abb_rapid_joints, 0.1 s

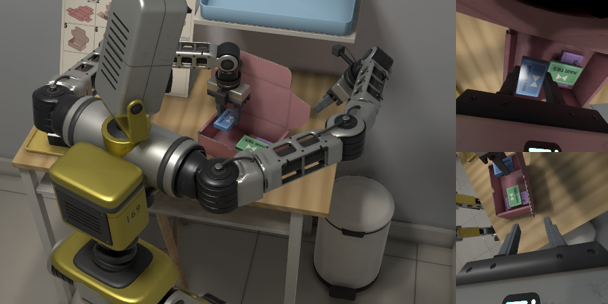R joints 92 35 -95 49 129 -85 -77, 572 -207 205, -8 58 -81, 100 0 -10, 45. L joints 78 15 -86 76 79 -88 61, 496 39 96, 0 0 -100, 1 -100 0, 44. Torso joints 374. Base. Camera -767 -771 1457, 59 38 -71, 53 -85 -1
T_ROB_R: MoveAbsJ [91.8,35.2,-95.3,49.5,129.5,-84.5,-76.7], vmax, fine, tool0;
T_ROB_R: g_MoveTo 45.4;
T_ROB_L: MoveAbsJ [78.1,15.1,-86.1,75.6,78.8,-87.7,61.0], vmax, fine, tool0;
T_ROB_L: g_MoveTo 43.8;
Set_torso [374.4];
Set_base [0.0,0.0,0.0];

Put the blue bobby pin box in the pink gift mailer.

T_ROB_L: MoveAbsJ [75.1,14.6,-87.3,73.6,76.5,-84.8,59.9], vmax, fine, tool0;
T_ROB_L: g_MoveTo 33.8;
